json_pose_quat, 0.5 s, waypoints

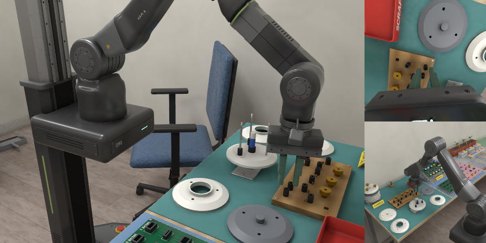R 643 -58 60, 0 0 -100, -97 -26 0, 20. Base. Camera 745 -754 480, -44 81 -39, 88 47 0
{"arm": {"position": [0.643, -0.058, 0.060], "rotation": [0.001, -0.794, 0.608, 0.000], "gripper": 0.020}, "base": [0.000, 0.000, 0.000]}

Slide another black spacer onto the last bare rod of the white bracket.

{"arm": {"position": [0.642, -0.058, 0.040], "rotation": [-0.002, -0.794, 0.608, -0.001]}}
